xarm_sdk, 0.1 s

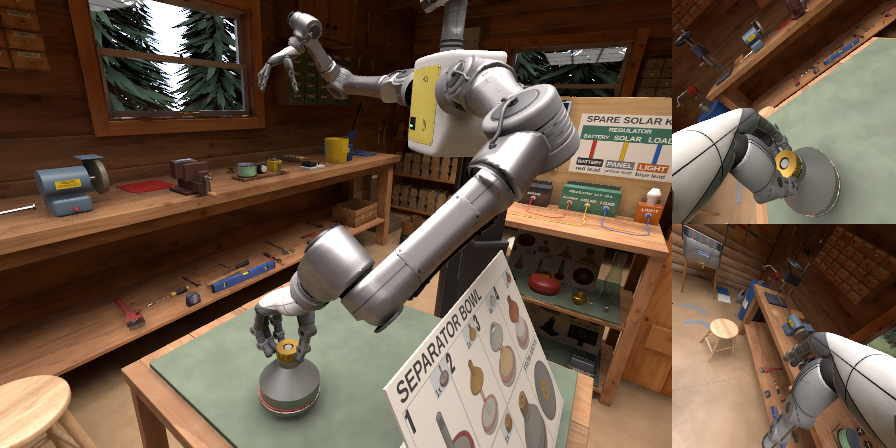R 565 -300 569, 1 0 -100, 100 0 1, 104, tips 9 -10 133, 25 112 135, 7 113 135, -11 113 131. L 535 577 120, 0 0 -100, -74 67 0, 34, tips 14 -25 134, 25 -75 135, 6 -75 135, -12 -71 131. Base. Camera 521 1078 525, -12 -94 -33, -99 12 2
right.set_servo_cartesian([564.6, -299.9, 569.1, 179.7, 0.1, 90.0])
right.set_gripper_position(850)
right.move_thumb(8.8, -10.0, 133.1)
right.move_index(24.9, 112.2, 134.9)
right.move_middle(6.5, 112.7, 135.3)
right.move_ring(-11.4, 113.1, 131.3)
left.set_servo_cartesian([534.9, 577.3, 119.9, 179.9, 0.2, -132.4])
left.set_gripper_position(280)
left.move_thumb(14.3, -24.7, 133.8)
left.move_index(25.2, -74.8, 135.4)
left.move_middle(6.0, -75.3, 135.0)
left.move_ring(-11.7, -70.6, 131.1)
base.move(0.0, 0.0, 0.0)

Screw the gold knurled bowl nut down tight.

right.set_servo_cartesian([564.7, -299.8, 569.1, 179.7, 0.1, 90.0])
left.set_servo_cartesian([535.1, 577.7, 118.6, 180.3, -0.2, -140.4])
left.set_gripper_position(286)
left.move_thumb(14.4, -24.0, 133.7)
left.move_index(24.2, -74.3, 135.1)
left.move_middle(6.0, -76.3, 135.0)
left.move_ring(-11.7, -71.6, 131.1)
base.move(0.0, 0.1, 0.0)
